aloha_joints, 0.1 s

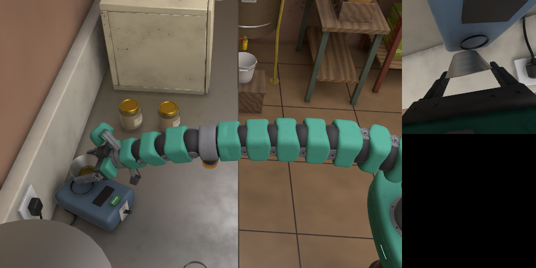R joints 25 29 -12 4 -10 6 14, 993 -110 138, 87 -8 -49, 9 100 1, 95. Torso joints 331. Camera 622 628 1075, 3 -69 -72, -100 -6 2
[0.431, 0.500, -0.214, 0.062, -0.183, 0.113, 0.252, 0.86, 0.331]

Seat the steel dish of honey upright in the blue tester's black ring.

[0.344, 0.535, -0.171, 0.009, -0.206, 0.146, 0.218, 0.77, 0.331]
